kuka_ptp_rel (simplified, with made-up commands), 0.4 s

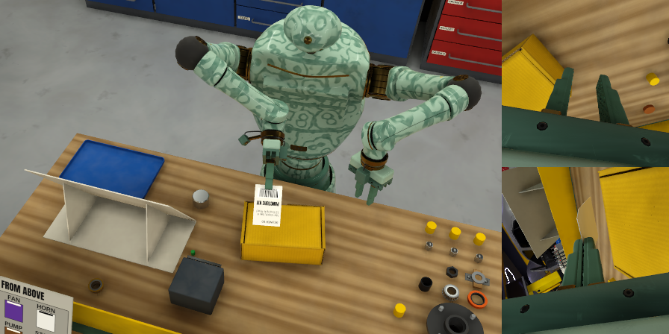R joints 144 17 -123 128 -155 81 8, 531 -48 201, 86 10 -50, -49 -6 -87, 0. L joints 143 41 -120 103 -96 95 -13, 516 218 204, 14 1 -99, 60 79 9, 30. Torso joints 252. Base. Camera 1490 83 1359, -65 -12 -75, -20 98 1

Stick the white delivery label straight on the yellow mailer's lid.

R: PTP_REL {A1 -6.53, A2 -10.23, A3 -0.87, A4 -3.86, A5 -5.58, A6 5.15, A7 5.47}
R: GRIP(0.1)
L: PTP_REL {A1 -8.30, A2 -9.52, A3 1.40, A4 -14.59, A5 -1.03, A6 -2.60, A7 19.97}
